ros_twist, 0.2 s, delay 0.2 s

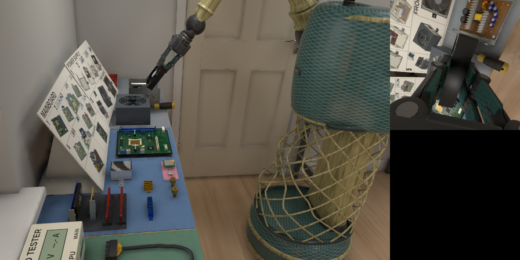R 778 -133 213, 59 7 -80, -80 -6 -59, 24. Base. Camera 808 1333 638, -12 -88 -45, -99 10 7

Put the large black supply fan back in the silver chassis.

twist: {linear: {x: 0.033, y: -0.132, z: -0.092}, angular: {x: 0.04, y: -1.01, z: -0.05}}
gripper: {position: 0.000}
cmd_vel: {linear: {x: 0.000, y: 0.000}, angular: {z: 0.00}}
